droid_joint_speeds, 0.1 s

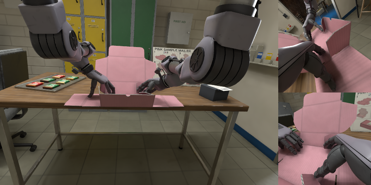R joints -7 -6 93 41 -48 -9, 444 -81 839, 5 67 -74, 100 1 7, 90, tips 15 -6 125, 25 98 126, 5 100 125, -16 100 121, -39 97 106. L joints 16 -4 72 35 -88 -93, 458 126 814, 2 -4 -100, 3 100 -4, 96, tips 15 15 121, 26 -104 125, 5 -105 125, -16 -104 121, -39 -101 104. Torso joints 585. Base. Camera -268 18 1097, 94 -12 -33, -10 -99 6

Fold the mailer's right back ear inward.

[-0.02, 0.21, 0.06, 0.10, 0.00, 0.03, 0.05, 0.000, 0.000, 0.000, 0.000, 0.000, 0.000, 0.000, 0.000, 0.000, 0.000, 0.000, 0.000, 0.000, 0.000, 0.000, 0.00, 0.00, 0.00, 0.00, 0.00, 0.00, 0.01, 0.000, 0.000, 0.000, 0.000, 0.000, 0.000, 0.000, 0.000, 0.000, 0.000, 0.000, 0.000, 0.000, 0.000, 0.000, 0.000, 0.000, 0.000, 0.00]
